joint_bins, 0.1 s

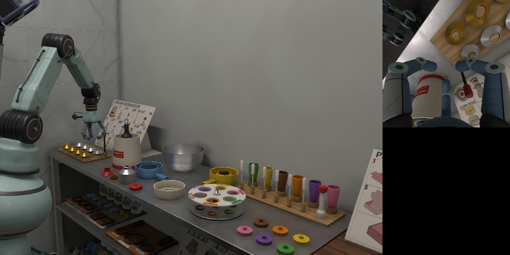R joints -31 22 103 -8 47 21, 396 249 115, 0 -1 -100, 97 26 0, 40, tips 0 -28 132, 24 14 132, -24 14 133. Torso joints 214. Base. Camera -517 -1433 567, 68 71 -20, 72 -69 1

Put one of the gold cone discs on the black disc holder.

123 134 128 126 122 135 71 128 128 128 128 128 128 128 128 128 128 128 128 128
